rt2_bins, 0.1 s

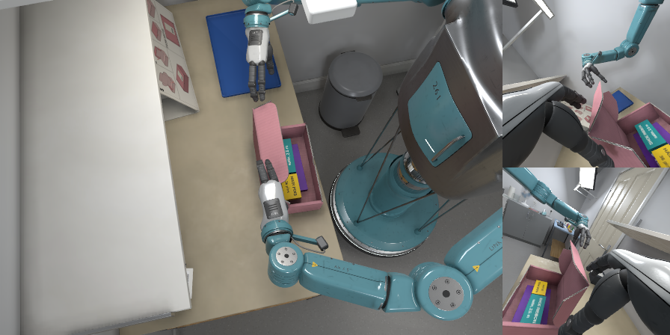R 507 -197 254, -8 44 -89, 45 82 37, 96, tips 15 -12 123, 21 106 124, 4 106 126. L 554 79 246, -8 -53 -84, -9 85 -53, 96, tips 15 12 123, 21 -106 124, 4 -106 125. Base. Camera 641 353 1135, -5 -35 -94, -98 21 -2

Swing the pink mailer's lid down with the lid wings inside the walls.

0 134 141 125 136 118 137 0 128 128 128 128 128 128 128 128 128 128 128 128 128 128 128 0 128 128 128 128 128 128 128 128 128 128 128 128
